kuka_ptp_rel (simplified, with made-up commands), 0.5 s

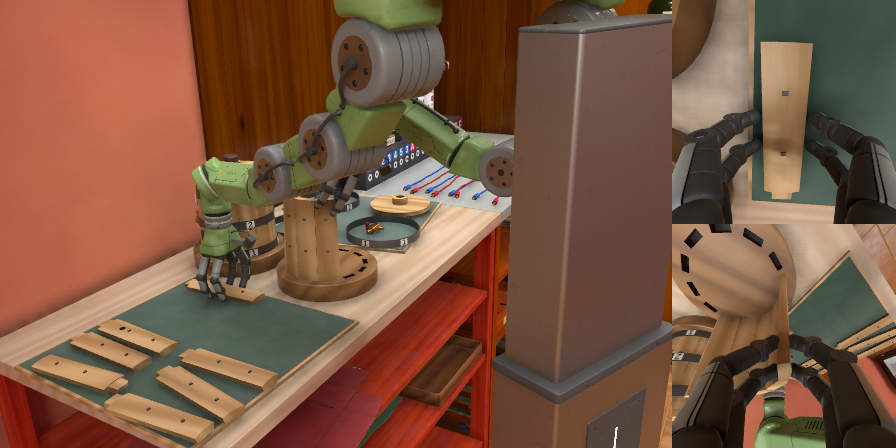R joints -17 -19 71 66 62 -119 -85, 502 31 210, 20 45 -87, -87 49 5, 6, tips 19 -11 146, 18 11 146, -18 10 146, -18 -12 145. L joints 2 40 14 29 30 -99 -36, 642 219 24, 0 0 -100, -43 90 0, 52, tips 19 34 146, 18 -34 146, -18 -34 147, -18 34 147. Torso joints 826. Base. Camera -606 755 643, 78 -53 -34, -57 -82 -5

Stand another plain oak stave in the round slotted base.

R: PTP_REL {A1 0.06, A2 -0.07, A3 0.54, A4 -0.01, A5 0.35, A6 -0.46, A7 0.35}
R: GRIP(5.4)
R: SET_thumb({thumb_x 0.0, thumb_y -25.3, thumb_z 13.5})
R: SET_index({index_x 0.0, index_y 35.0, index_z 21.6})
R: SET_middle({middle_x 0.0, middle_y 35.7, middle_z 21.8})
R: SET_ring({ring_x 0.0, ring_y -34.6, ring_z 21.5})
L: PTP_REL {A1 -0.01, A2 -0.16, A3 0.25, A4 0.09, A5 0.12, A6 -0.25, A7 0.12}
L: GRIP(41.8)
L: SET_thumb({thumb_x 0.0, thumb_y -4.3, thumb_z 0.0})
L: SET_index({index_x 0.0, index_y 6.3, index_z 0.0})
L: SET_middle({middle_x 0.0, middle_y 4.9, middle_z -0.1})
L: SET_ring({ring_x 0.0, ring_y -5.1, ring_z -0.1})
